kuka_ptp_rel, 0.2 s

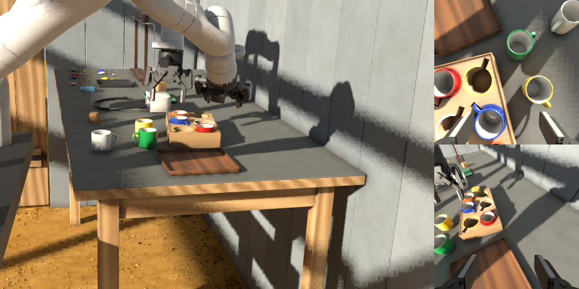R joints -26 52 -50 76 -13 43 71, 690 -119 184, 24 73 -64, 92 -38 -9, 72. L joints 1 40 -13 74 -7 68 101, 583 179 125, -8 -24 -97, -94 33 0, 82. Camera 347 -1595 502, 21 94 -28, 98 -20 5

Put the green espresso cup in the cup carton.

L: PTP_REL {A1 3.67, A2 -0.90, A3 -1.70, A4 2.04, A5 0.96, A6 -0.95, A7 0.44}
